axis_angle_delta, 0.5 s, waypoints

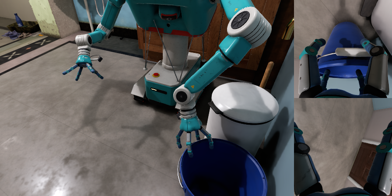R 528 -289 352, 61 36 -70, 79 -36 50, 126, tips 0 -105 99, 104 0 101, 0 104 100, -104 0 101. L 591 349 252, 30 38 -88, -94 -5 -34, 110, tips 0 62 123, 61 0 123, 0 -61 123, -61 0 123. Camera 1060 454 871, -65 -43 -62, -51 86 -7

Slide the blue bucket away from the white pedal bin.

right position: 0.1 0.1 0.1; thumb: 0.0 0.0 0.0; index: 0.1 0.0 -0.1; middle: 0.0 0.1 -0.2; ring: -0.1 0.0 -0.1
left position: 1.3 -6.2 7.0; rotation: 0.97 -0.05 -0.25 5.8; gripper: 11.1; thumb: 0.0 0.0 0.0; index: 0.1 0.0 0.0; middle: 0.0 -0.1 0.0; ring: -0.1 0.0 0.0
